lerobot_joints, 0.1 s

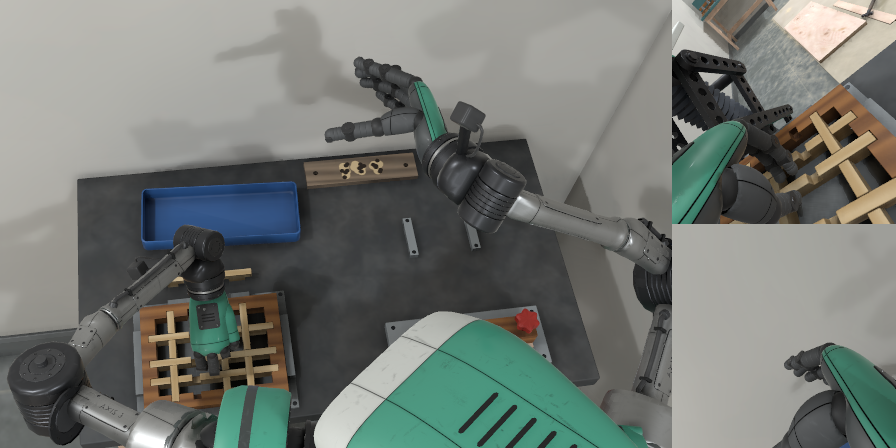R joints 103 24 -58 113 -127 72 -43, 438 126 607, 23 94 -25, 97 -25 -7, 96, tips 15 -12 123, 21 106 124, 4 106 125, -13 107 122, -28 104 102. L joints 48 66 -65 100 98 -102 -136, 312 313 44, -2 -5 -100, 97 22 -3, 14, tips 15 -32 125, 24 -61 126, 6 -61 125, -10 -43 56, -22 -42 51. Torso joints 301. Base. Camera -225 154 1459, 50 -2 -87, 7 -100 6
{"right_j1.pos": 103.1, "right_j2.pos": 24.2, "right_j3.pos": -57.5, "right_j4.pos": 113.0, "right_j5.pos": -127.1, "right_j6.pos": 71.6, "right_j7.pos": -43.1, "right_grip.pos": 100, "right_thumb_x.pos": 15.0, "right_thumb_y.pos": -12.0, "right_thumb_z.pos": 123.1, "right_index_x.pos": 21.1, "right_index_y.pos": 105.6, "right_index_z.pos": 124.2, "right_middle_x.pos": 4.0, "right_middle_y.pos": 106.3, "right_middle_z.pos": 125.3, "right_ring_x.pos": -12.5, "right_ring_y.pos": 106.7, "right_ring_z.pos": 121.6, "right_little_x.pos": -28.1, "right_little_y.pos": 104.4, "right_little_z.pos": 102.2, "left_j1.pos": 47.8, "left_j2.pos": 65.9, "left_j3.pos": -64.6, "left_j4.pos": 99.8, "left_j5.pos": 98.1, "left_j6.pos": -102.1, "left_j7.pos": -136.2, "left_grip.pos": 15, "left_thumb_x.pos": 14.9, "left_thumb_y.pos": -32.4, "left_thumb_z.pos": 125.4, "left_index_x.pos": 24.1, "left_index_y.pos": -61.5, "left_index_z.pos": 125.5, "left_middle_x.pos": 6.3, "left_middle_y.pos": -61.3, "left_middle_z.pos": 125.2, "left_ring_x.pos": -9.8, "left_ring_y.pos": -43.0, "left_ring_z.pos": 55.8, "left_little_x.pos": -22.0, "left_little_y.pos": -41.6, "left_little_z.pos": 51.3, "t1.pos": 300.8, "forward.pos": 0.0, "left.pos": 0.0, "turn_left.pos": 0.0}

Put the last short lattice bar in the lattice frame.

{"right_j1.pos": 103.1, "right_j2.pos": 24.2, "right_j3.pos": -57.6, "right_j4.pos": 112.9, "right_j5.pos": -127.1, "right_j6.pos": 71.6, "right_j7.pos": -43.1, "right_grip.pos": 100, "right_thumb_x.pos": 14.9, "right_thumb_y.pos": -12.0, "right_thumb_z.pos": 123.1, "right_index_x.pos": 21.1, "right_index_y.pos": 105.6, "right_index_z.pos": 124.3, "right_middle_x.pos": 3.9, "right_middle_y.pos": 106.3, "right_middle_z.pos": 125.3, "right_ring_x.pos": -12.6, "right_ring_y.pos": 106.7, "right_ring_z.pos": 121.6, "right_little_x.pos": -28.1, "right_little_y.pos": 104.3, "right_little_z.pos": 102.2, "left_j1.pos": 49.0, "left_j2.pos": 67.3, "left_j3.pos": -63.2, "left_j4.pos": 102.0, "left_j5.pos": 99.9, "left_j6.pos": -104.1, "left_j7.pos": -134.7, "left_grip.pos": 29, "left_thumb_x.pos": 14.9, "left_thumb_y.pos": -25.0, "left_thumb_z.pos": 124.4, "left_index_x.pos": 24.1, "left_index_y.pos": -67.3, "left_index_z.pos": 125.5, "left_middle_x.pos": 6.3, "left_middle_y.pos": -68.6, "left_middle_z.pos": 125.3, "left_ring_x.pos": -9.8, "left_ring_y.pos": -41.4, "left_ring_z.pos": 59.9, "left_little_x.pos": -22.0, "left_little_y.pos": -41.0, "left_little_z.pos": 54.9, "t1.pos": 300.8, "forward.pos": 0.0, "left.pos": 0.0, "turn_left.pos": 0.0}
